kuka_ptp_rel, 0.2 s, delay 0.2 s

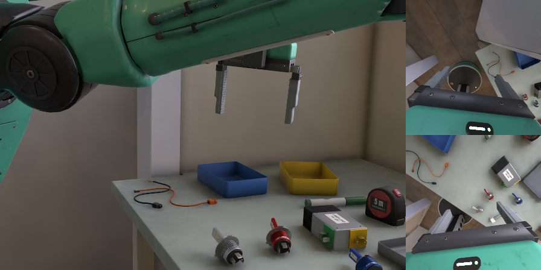R joints 17 105 -5 128 111 -88 39, 381 -429 224, 1 7 -100, -7 -100 -7, 110. L joints 106 10 -88 78 -76 97 -111, 605 -38 273, 0 0 -100, 0 -100 0, 110. Torso joints 561. Camera -456 -581 345, 94 27 -19, 28 -96 2

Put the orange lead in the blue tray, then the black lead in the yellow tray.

R: PTP_REL {A1 6.38, A2 -5.86, A3 -7.59, A4 -1.43, A5 -3.13, A6 -0.80, A7 1.63}
